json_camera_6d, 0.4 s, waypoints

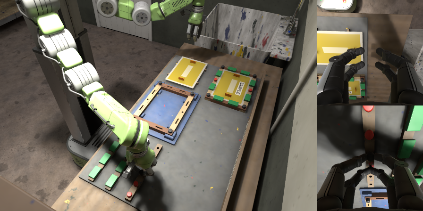R -53 226 831, 6 60 80, -89 -33 31, 10, tips 18 -12 144, 18 14 145, -18 5 145, -18 -4 145. L 198 -386 1284, 0 69 73, 45 -65 62, 24, tips 18 20 146, 18 -20 147, -18 -20 147, -18 20 147. Base. Camera 813, 0 -69 -72
{"right": {"position": [-0.053, 0.226, 0.831], "rotation": [-0.448, 0.733, -0.512, -0.892, -0.328, 0.310], "gripper": 0.010, "thumb": [0.018, -0.012, 0.144], "index": [0.018, 0.014, 0.145], "middle": [-0.018, 0.005, 0.145], "ring": [-0.018, -0.004, 0.145]}, "left": {"position": [0.198, -0.386, 1.284], "rotation": [-0.892, -0.331, 0.309, 0.453, -0.645, 0.615], "gripper": 0.024, "thumb": [0.018, 0.020, 0.146], "index": [0.018, -0.020, 0.147], "middle": [-0.018, -0.020, 0.147], "ring": [-0.018, 0.020, 0.147]}, "base": [0.000, 0.000, 0.000]}

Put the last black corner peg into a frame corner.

{"right": {"position": [-0.056, 0.185, 0.819], "rotation": [-0.448, 0.733, -0.512, -0.892, -0.329, 0.310], "gripper": 0.000, "thumb": [0.018, 0.027, 0.114], "index": [0.018, -0.039, 0.096], "middle": [-0.018, -0.045, 0.091], "ring": [-0.018, 0.047, 0.088]}, "left": {"position": [0.198, -0.386, 1.284], "rotation": [-0.892, -0.330, 0.309, 0.453, -0.645, 0.616], "gripper": 0.024, "thumb": [0.018, 0.020, 0.147], "index": [0.018, -0.020, 0.147], "middle": [-0.018, -0.020, 0.147], "ring": [-0.018, 0.020, 0.147]}, "base": [0.000, 0.000, 0.000]}
